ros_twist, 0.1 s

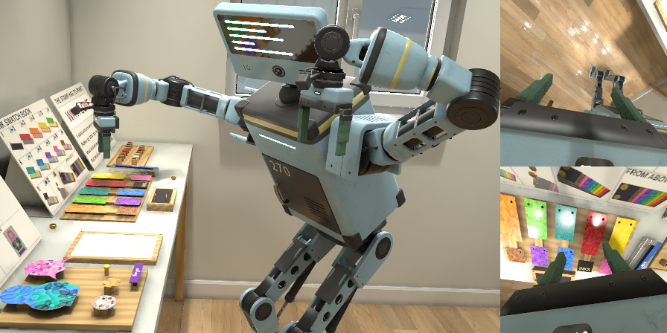R 523 -450 934, 1 0 -100, -14 -99 0, 69. L 327 338 1135, 0 0 -100, 0 -100 0, 110. Base. Camera 1059 1113 1378, -56 -78 -28, -82 56 7

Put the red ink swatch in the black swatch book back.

right_twist: {linear: {x: 0.039, y: -0.137, z: -0.180}, angular: {x: 0.01, y: 0.00, z: -1.32}}
right_gripper: {position: 0.072}
left_twist: {linear: {x: 0.000, y: 0.000, z: 0.000}, angular: {x: 0.00, y: 0.00, z: 0.00}}
left_gripper: {position: 0.110}
cmd_vel: {linear: {x: 0.000, y: 0.000}, angular: {z: 0.00}}
